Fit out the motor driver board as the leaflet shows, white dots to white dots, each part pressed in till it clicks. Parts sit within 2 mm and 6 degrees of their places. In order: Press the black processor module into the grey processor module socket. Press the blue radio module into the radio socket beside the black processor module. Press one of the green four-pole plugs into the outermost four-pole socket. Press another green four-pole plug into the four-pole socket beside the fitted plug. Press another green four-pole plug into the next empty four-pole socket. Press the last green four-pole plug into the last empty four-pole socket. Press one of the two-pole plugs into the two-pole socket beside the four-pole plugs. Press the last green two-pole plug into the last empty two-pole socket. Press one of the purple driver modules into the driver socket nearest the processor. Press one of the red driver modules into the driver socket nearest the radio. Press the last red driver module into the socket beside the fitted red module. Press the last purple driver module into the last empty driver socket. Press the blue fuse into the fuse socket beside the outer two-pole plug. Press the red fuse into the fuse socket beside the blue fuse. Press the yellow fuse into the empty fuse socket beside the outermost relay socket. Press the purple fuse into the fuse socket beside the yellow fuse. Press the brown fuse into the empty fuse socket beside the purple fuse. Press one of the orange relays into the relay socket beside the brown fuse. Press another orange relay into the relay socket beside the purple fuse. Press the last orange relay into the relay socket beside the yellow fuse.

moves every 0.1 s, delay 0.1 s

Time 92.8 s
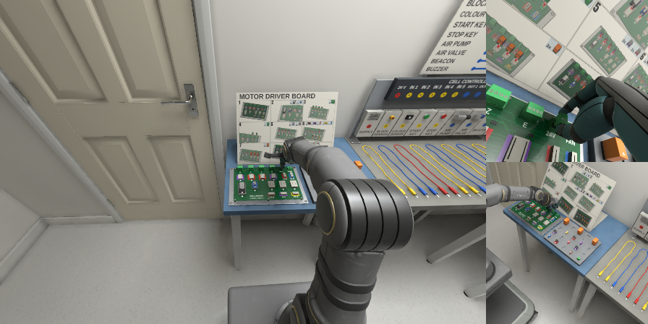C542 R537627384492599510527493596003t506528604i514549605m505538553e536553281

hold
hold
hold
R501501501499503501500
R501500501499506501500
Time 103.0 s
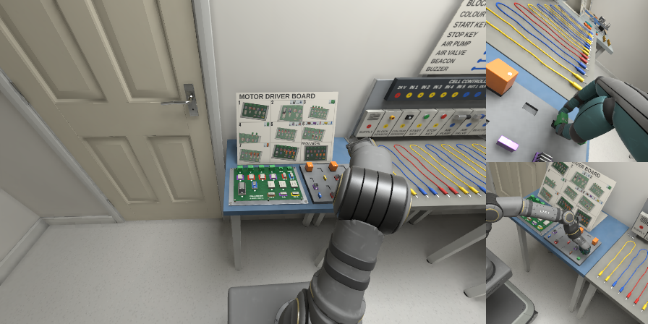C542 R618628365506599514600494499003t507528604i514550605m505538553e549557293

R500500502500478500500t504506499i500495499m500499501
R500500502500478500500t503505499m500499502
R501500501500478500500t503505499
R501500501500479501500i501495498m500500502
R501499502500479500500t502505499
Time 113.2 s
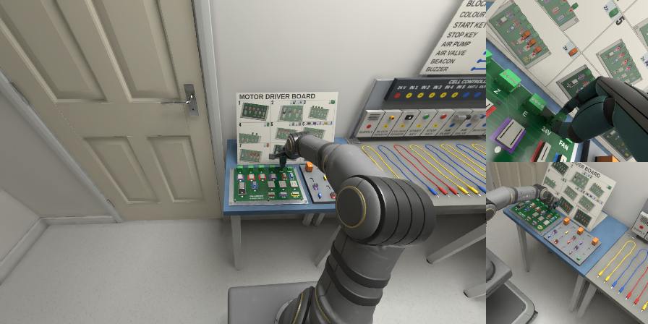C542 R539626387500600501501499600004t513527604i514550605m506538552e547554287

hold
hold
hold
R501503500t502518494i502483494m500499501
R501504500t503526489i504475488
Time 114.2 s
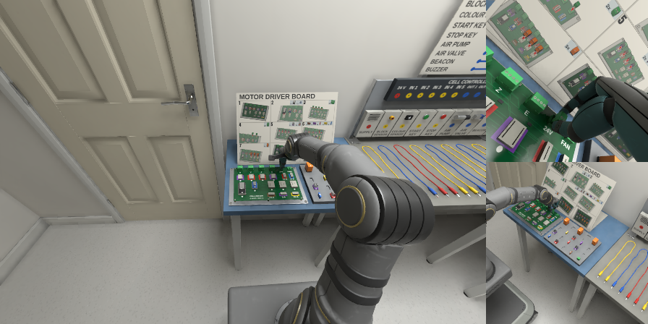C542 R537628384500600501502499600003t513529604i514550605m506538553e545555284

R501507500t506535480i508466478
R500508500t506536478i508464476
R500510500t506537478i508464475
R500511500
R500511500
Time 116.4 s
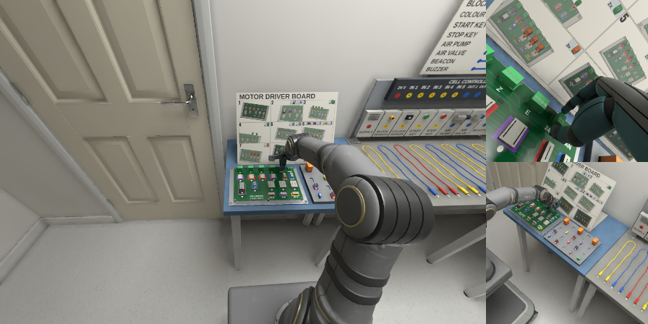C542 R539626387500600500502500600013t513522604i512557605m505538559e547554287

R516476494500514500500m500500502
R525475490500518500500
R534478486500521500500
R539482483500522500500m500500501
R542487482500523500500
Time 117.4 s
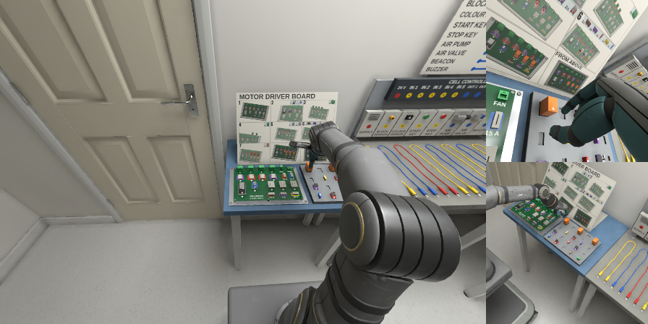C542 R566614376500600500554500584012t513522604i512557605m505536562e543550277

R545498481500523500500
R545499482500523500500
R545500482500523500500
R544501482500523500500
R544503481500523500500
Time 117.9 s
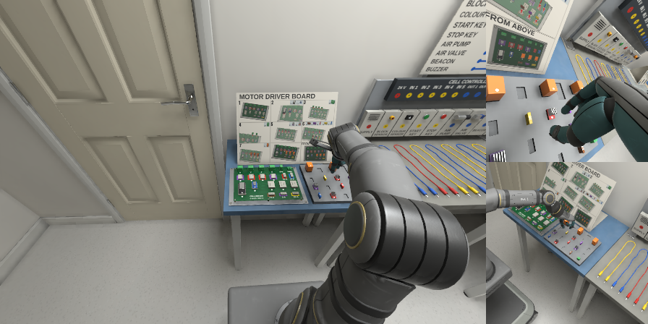C542 R583614364500600501579500561012t513522604i512557605m505536562e541551272

R545504481499523499500
R544505481499523499500
R544505482499523500500
R544507482500523500500e516506510
R544509482500523500500
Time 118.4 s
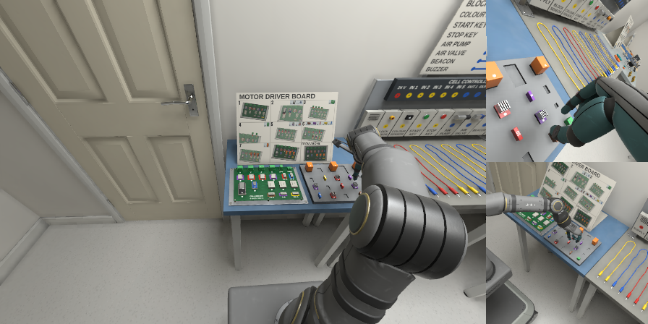C542 R601616356500600500595500532012t513522604i512557605m505536562e545552275

R540512483500522499500
R533515486500519499500
R523516490500514500500
R513516495500508500500
R505513498
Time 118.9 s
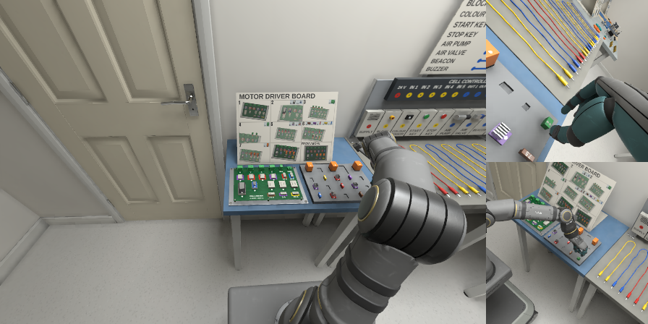C542 R617620354500600500600500505012t513522604i512557605m505536562e553554284

hold
hold
hold
hold
R500505501
R500511501500501500500
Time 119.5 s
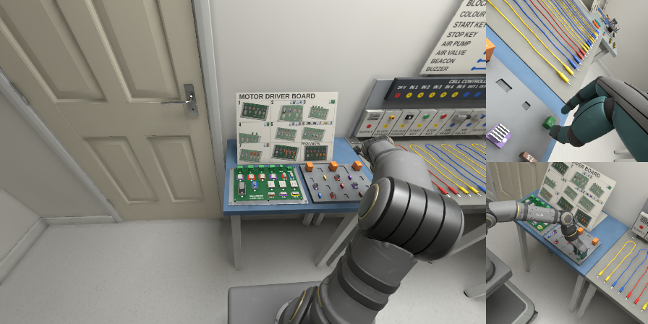C542 R618623354500600500600500504012t513522604i512557605m505536562e554555285

R500515501
R500515501
R500512500
R500508500
R500504500
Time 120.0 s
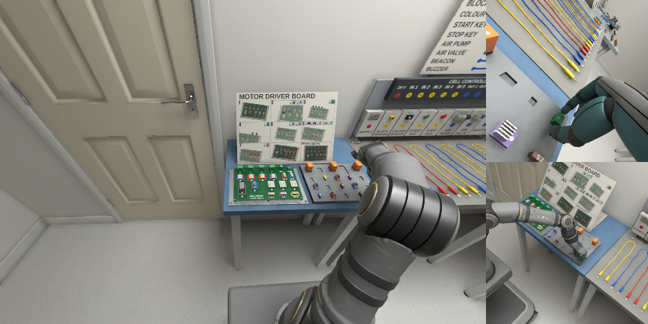C542 R618629354500600500600500503012t513522604i512557605m505536562e555556286

hold
hold
Rt500502500i500497500
Rt500504500i500495500
Ri501494500
Rt500503501i501494500
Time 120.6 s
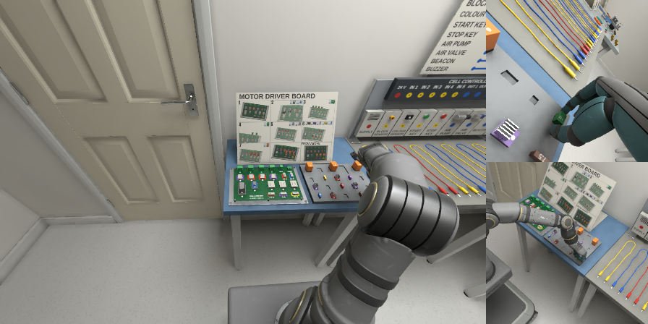C542 R618629354500600500600500503008t513524604i513554606m505536562e555556286

Rt500503501i501494500
Rt500504500i500499500
Rt500503499i500496499
Rt501506498i501492497m500500499
Rt501510496i502487495m500500497
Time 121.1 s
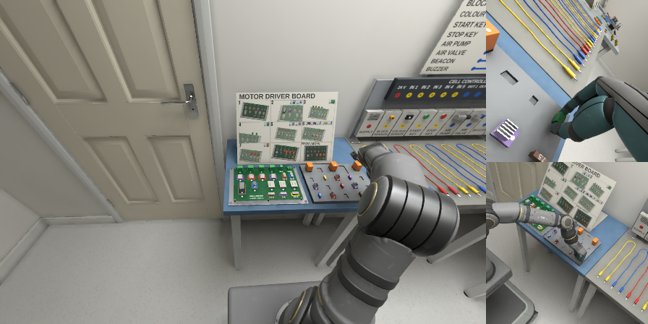C542 R616630350500600500600500502005t513526605i513551606m505536562e553557283

hold
Rt501511497i502488496m500500497
Rm500500497
hold
Rm500500497
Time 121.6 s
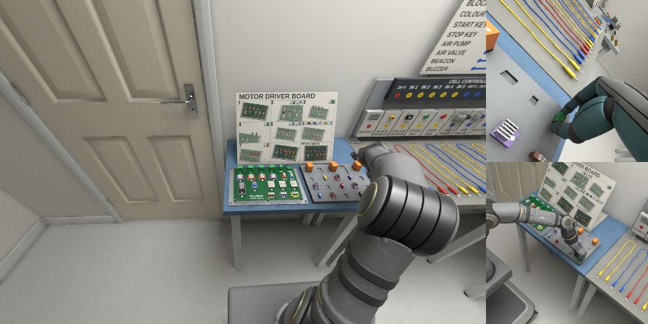C542 R618629354500600500600500503004t513527604i513550605m505537558e555556286

hold
hold
R500495501m500500498
R499489501500499500500
R496482503500495500500
R490479505500490500500m500501498
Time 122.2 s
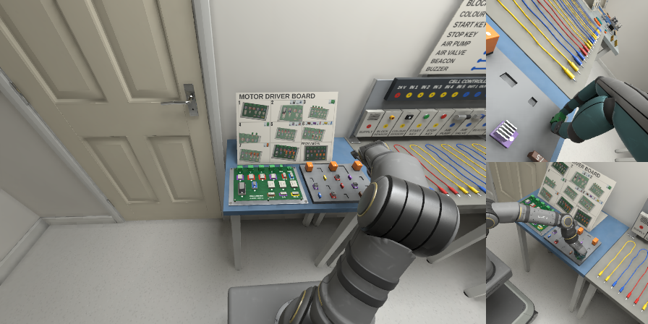C542 R618627354500600500600500503004t513527604i513549605m505537554e555555286

R481479510500484500500
R472482514500480500500
R466485517500478500500
R463489518500477500500
R462492518500476500500
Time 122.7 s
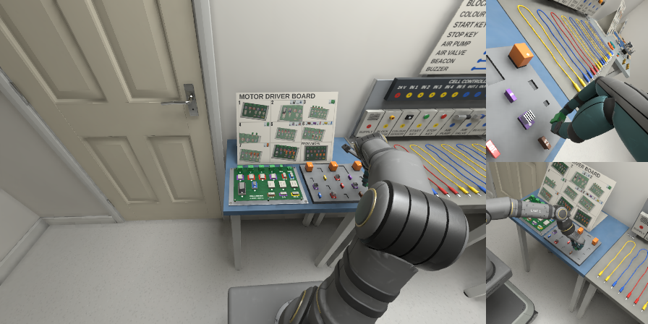C542 R607621355500600500596500527004t513527605i513549605m505538553e549554278

R462494519500476500500
R462495519500476500500
R462496519500476500500
R462497519501476500500
R461498519501476500500
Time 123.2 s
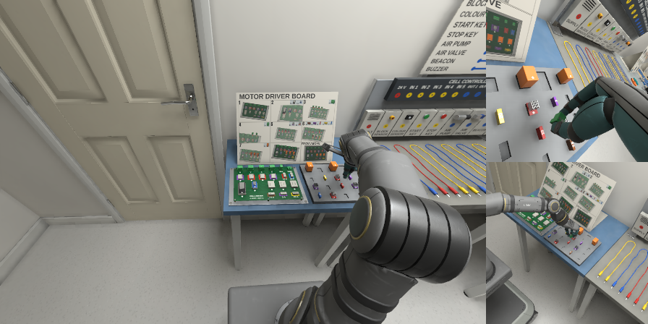C542 R591617367501600500579499562004t513527605i513549605m505538553e546551277

R461498520501477500500
R461499520500477500500
R461500519500476500500
R462501519500476500500
R462501519500476500500
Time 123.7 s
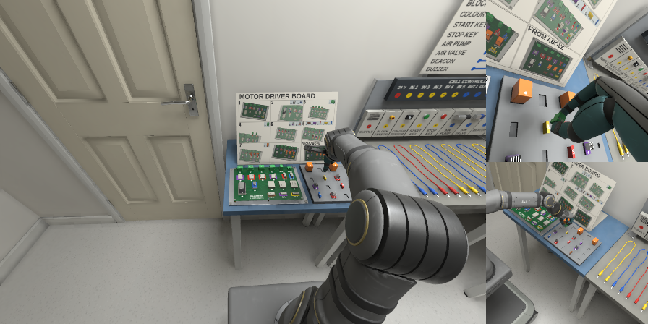C542 R574617375501600501553498585004t513527605i513549605m505538553e545551277

R462502519500476500500
R462503519500476500500
R462505519501476500500
R462507519501477501500
R463509519501477501500
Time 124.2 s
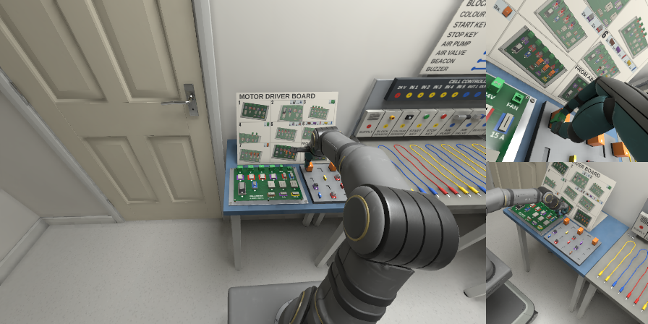C542 R560618382501600501524498597004t513527605i513549605m505538553e546551280

R468510517500479500500e513507514
R474513513500482500500
R484514508500488500500
R492514504500493501500
hold
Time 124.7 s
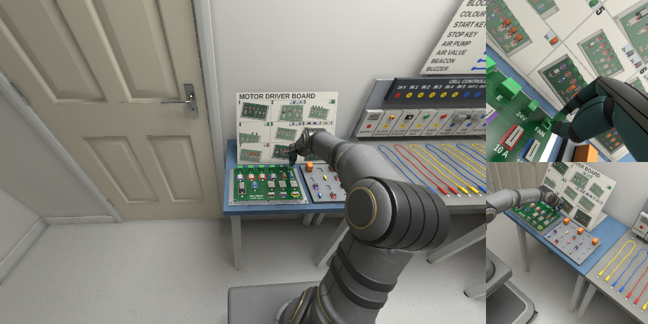C542 R548623388501600502498498600004t513527605i513549605m505538553e550554285

R500505500
hold
hold
hold
R501500501499502499500
R501501501497504498500
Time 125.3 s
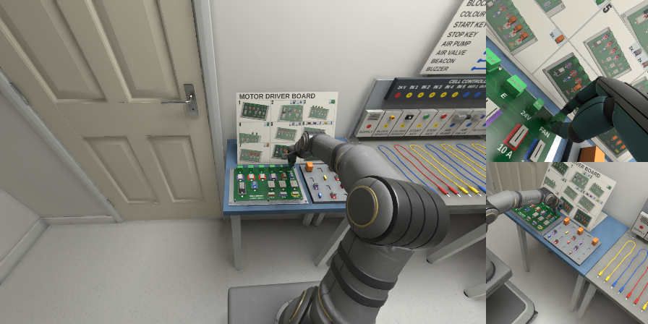C542 R548625388500600502497498600004t513527605i513549605m505538553e551554286

R501503501497504498500
R500504500498503499500
R501504500
hold
R500503501
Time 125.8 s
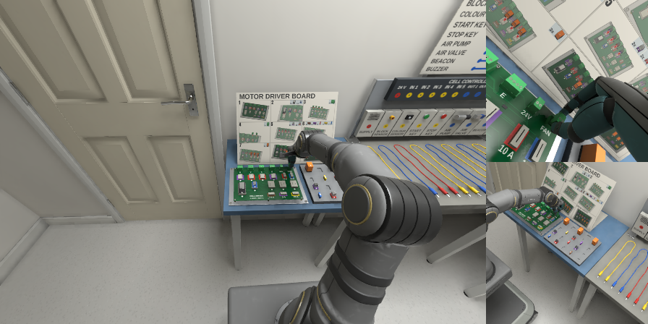C542 R546627384502600499501501600004t513527605i513549605m505538553e548556284

hold
R500502501
hold
hold
R500503500t501519493i503483493m500500501
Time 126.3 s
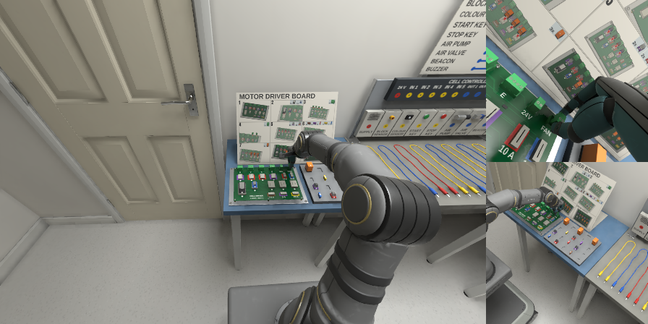C542 R546627384502600499502501600004t513527605i513549605m505538553e548556284

R500504500t503527488i505475487
R500505500t503528487i505474486
R500506501m500500499
R500506501i505473486
Rt505527488
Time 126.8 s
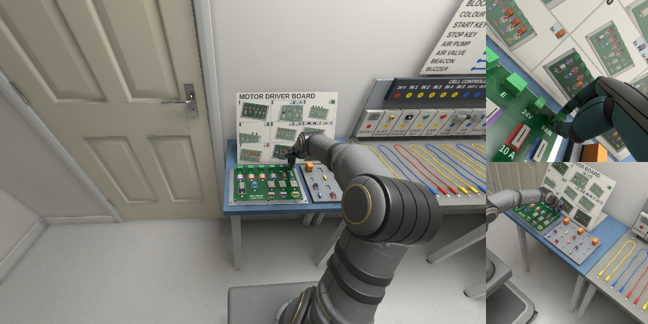C542 R546628384502600499502501600003t511528604i514549605m505538553e548556284

hold
hold
R500503500t506524490i504477489
R500501500t505518494i503483493
R500500500t502506498i501494498
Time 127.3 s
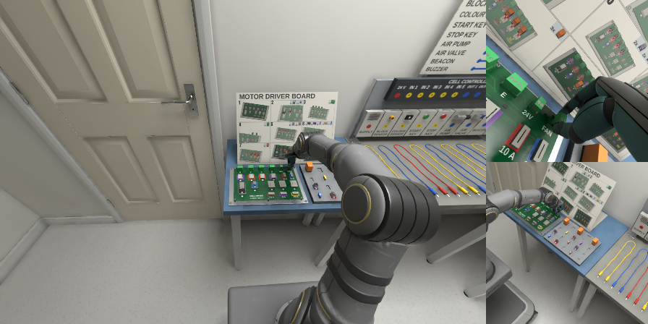C542 R546628385502600499502500600003t510528604i514548605m505538553e548556284

R500499500t500499500i498500500
Rt499498500i493502500
Rt500498500i497502499
Rt500498500i499502500
Rt501495500i499506500m500500502
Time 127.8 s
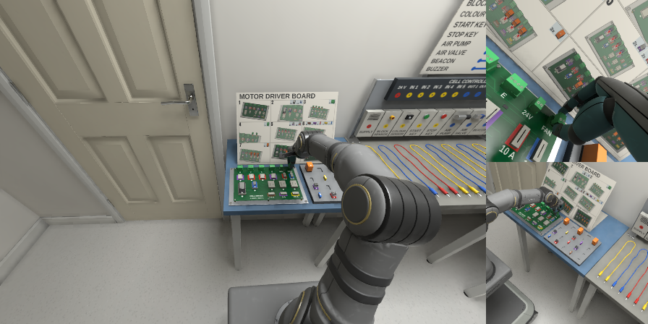C542 R548626388502600499501501600007t510525604i515551606m505538552e550555288

Ri499506500m500499505
Rt502498500m500498506
Ri499502500m500499506
Ri499500500m500500505
Rm500500502
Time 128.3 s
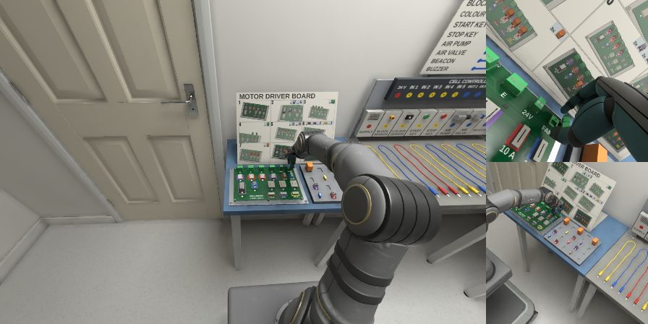C542 R548626388502600499501501600013t512521604i513557605m505536559e550555288

Rm500500502
hold
hold
hold
hold
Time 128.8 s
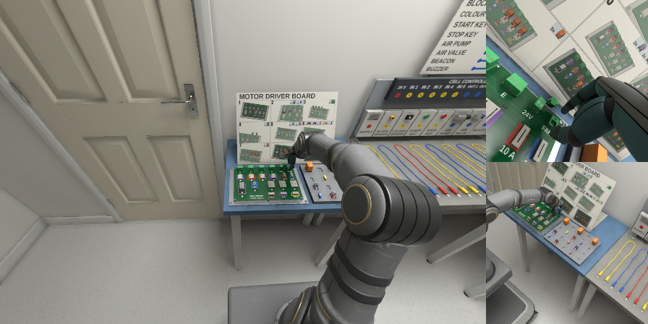C542 R548626388502600499501501600012t512522604i513557605m506536562e550555288

hold
R500496501t501498501i500502500
R500492501500501500500
R500491502500506500500i500502500
R500493502501511501500t500499500
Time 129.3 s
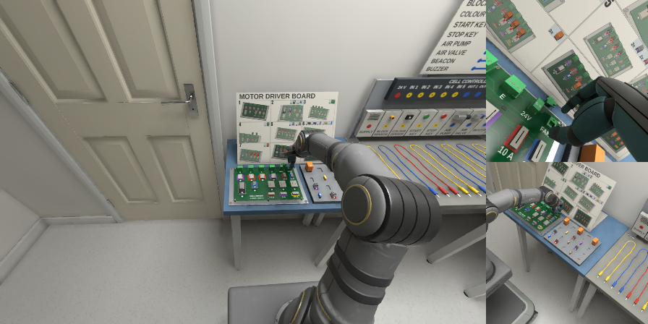C542 R548625388502600499502501600015t513520605i513558605m506536562e550555287

R499495504502516502500
R499496505503519502500
R498496506502521502500
R498496506502522502500
R498497506502522502500
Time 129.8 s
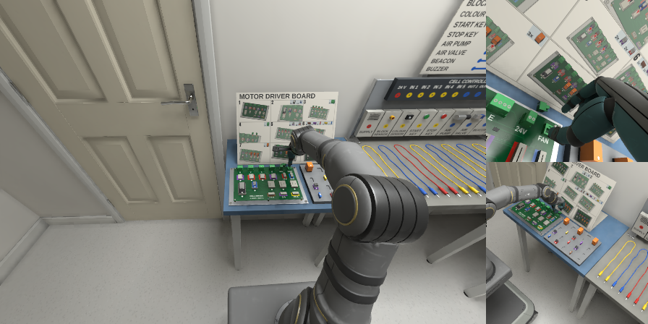C542 R547623390499600501526499597016t513519605i513559605m506536562e546554288

R498497506503522502500
R498498506503522502500
R498498507503523503500
R498500507503523503500
R498500507503523502500
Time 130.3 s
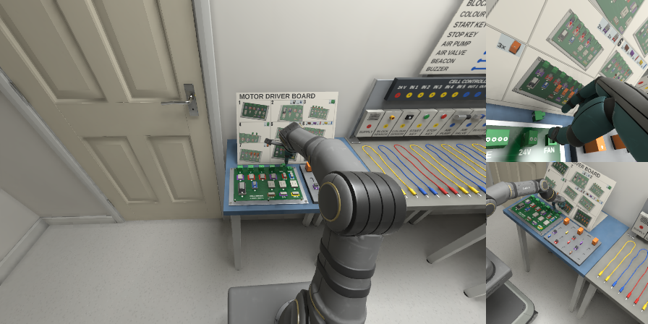C542 R546622392496600506556497583016t513519605i513559605m506536562e542555290

R498502506502522502500
R498503506502522502500
R498505505502522502500
R498506504503522502500
R499506503503522502500
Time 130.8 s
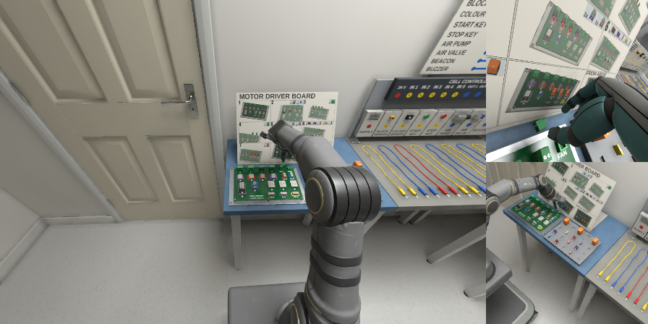C542 R545623395496599511581497558016t513519605i513559605m506536562e537559297

R499507502502522502500
R500507502502522503500
R500507501502522503500
R500507500502520502500
R500506500502517501500
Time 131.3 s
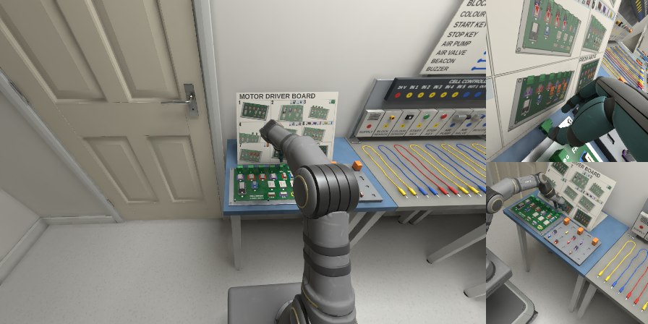C542 R545626396496599515596499530016t513519605i513559605m506536562e534563303

R500504500501512501500
R501503500501508501500
hold
hold
R500500500500501500500
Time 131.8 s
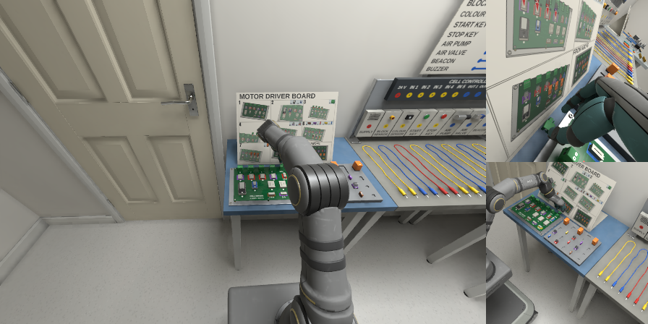C542 R545628396497598517598500518016t513519605i513559605m506536562e533564305

hold
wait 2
R500501500
R500503500
R500507501
R500511502
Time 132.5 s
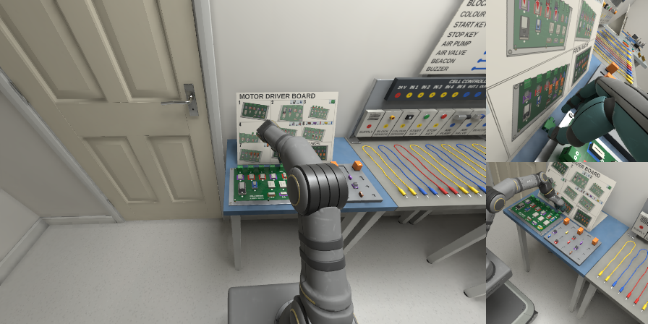C542 R545628396497598517598500517016t513519605i513559605m506536562e533565305

R500513502
R500513502
R500511502500499500500
R500508502
hold
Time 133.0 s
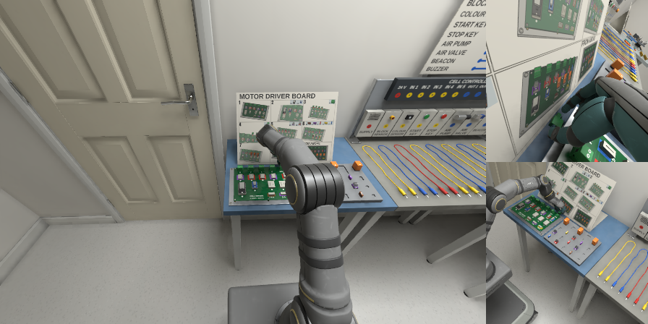C542 R544633397497598517598500518016t513519605i513559605m506536562e533566307

hold
R501500500
Rt500506500i500494500
hold
Rt500506500i500494500
Rt500506500i501494500
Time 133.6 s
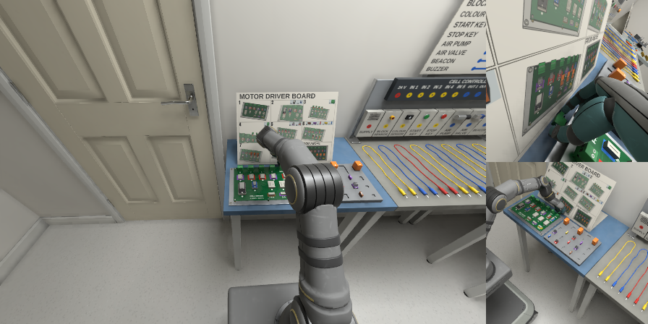C542 R544634397497598517598500518011t513522605i513555606m506536562e533566307

Rt500503499i500497499
Rt500507498i501493498m500500499
Rt501511496i502490496m500500497
Rt501512496i502489496
Rt501512497i502489497m500500497
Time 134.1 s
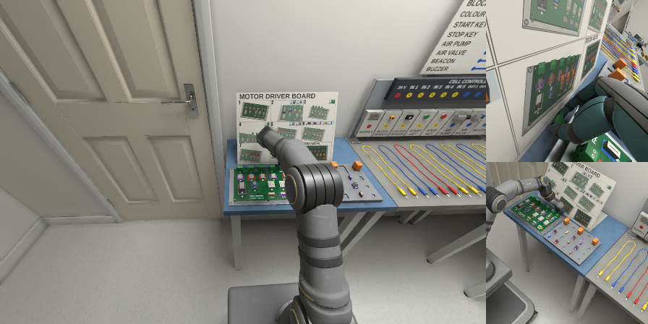C542 R544634397497598517598500518007t513525604i513552605m506536560e533566307

Ri501489497m500500497
Rt500508498i500492498
Rt500505499i500494499m500500497
hold
Ri501494498m500501499
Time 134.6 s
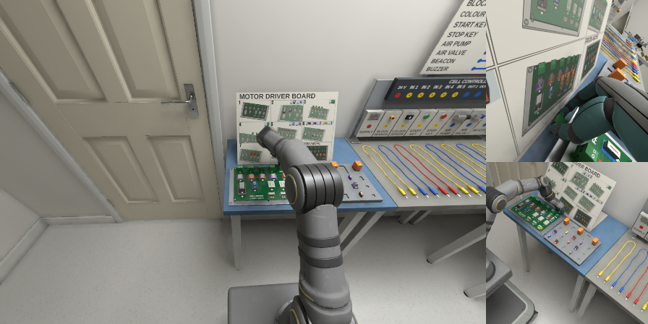C542 R544634397497598517598500518008t513525605i513553606m506536556e533566307

hold
R500497500
R501494499
R501489498
R501485497
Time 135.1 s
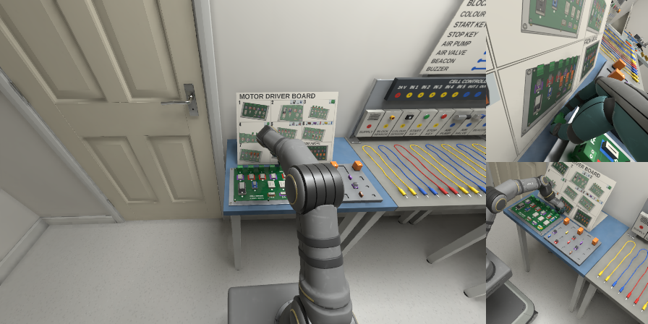C542 R544633397497598517598500518008t513524605i513553605m506537555e533566307

R501484497
R501485498
R501489499
hold
hold
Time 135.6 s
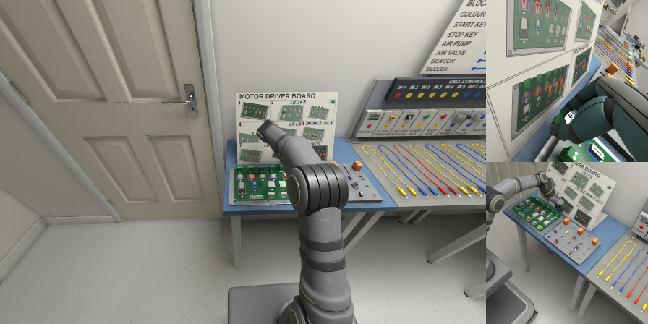C542 R545627396497598517598500518008t513524605i513553605m506537556e533564305

R500500500
Re504500501
hold
hold
hold
hold
